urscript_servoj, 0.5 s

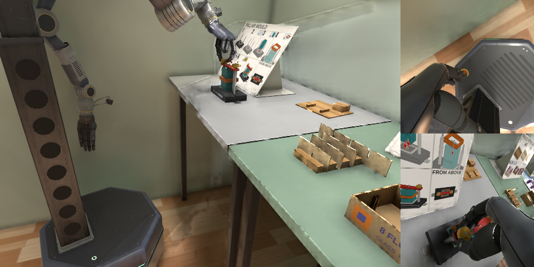R joints 2 43 -50 63 -5 -104 103, 553 -129 941, 1 0 -100, 38 -93 1, 19, tips 16 29 124, 24 63 125, 7 65 126, -10 43 56, -22 42 51. L joints 12 -21 5 39 16 -29 54, 42 153 564, -16 -71 -69, 2 -70 72, 96, tips 15 12 123, 21 -106 124, 4 -106 125, -13 -107 122, -28 -104 102. Torso joints 720. Base. Camera -106 -953 1109, 50 75 -43, 84 -55 1
servoj([0.0407, 0.7488, -0.8737, 1.1079, -0.0866, -1.8141, 1.7994]) # right
rq_move(203) # right
set_thumb([0.016, 0.029, 0.124]) # right
set_index([0.024, 0.063, 0.125]) # right
set_middle([0.007, 0.065, 0.126]) # right
set_ring([-0.010, 0.043, 0.056]) # right
set_little([-0.022, 0.042, 0.051]) # right
servoj([0.2042, -0.3728, 0.0858, 0.6876, 0.2806, -0.5064, 0.9341]) # left
rq_move(0) # left
set_thumb([0.015, 0.012, 0.123]) # left
set_index([0.021, -0.106, 0.124]) # left
set_middle([0.004, -0.106, 0.125]) # left
set_ring([-0.013, -0.107, 0.122]) # left
set_little([-0.028, -0.104, 0.102]) # left
set_torso([0.720])
set_base([0.000, 0.000, 0.0000])

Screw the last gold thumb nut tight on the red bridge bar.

servoj([0.1467, 0.6969, -0.9534, 1.2320, -0.0962, -1.7255, 1.6200]) # right
rq_move(181) # right
set_thumb([0.016, 0.024, 0.124]) # right
set_index([0.024, 0.067, 0.125]) # right
set_middle([0.007, 0.069, 0.126]) # right
set_little([-0.021, 0.041, 0.051]) # right
servoj([0.2043, -0.3690, 0.0854, 0.6807, 0.2809, -0.5034, 0.9337]) # left
set_torso([0.721])
set_base([0.000, 0.000, -0.0001])
